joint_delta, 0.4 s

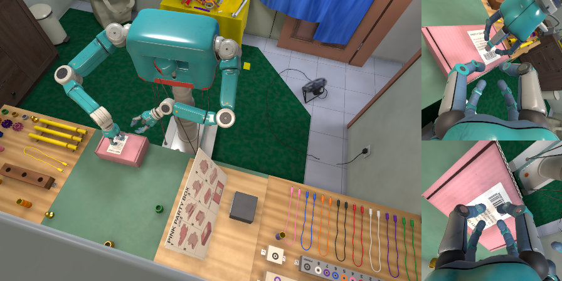R joints 55 52 -59 103 -107 90 140, 444 -240 107, 0 0 -100, -16 99 0, 31, tips 0 -22 124, 21 0 123, 0 22 124, -26 0 125. L joints 54 18 -72 109 20 -50 -142, 379 -140 152, 39 -76 -53, 16 -51 85, 37, tips 0 26 123, 24 0 123, 0 -24 123, -24 0 123. Torso joints 476. Base. Camera 957 351 1253, -46 -8 -88, -19 98 1

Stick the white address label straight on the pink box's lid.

R472495485505473477505499t500501499i500500500m500500500r504500499 L495627526616554502487542t500520500i522500500m500478500r478500500 T499 B500500500
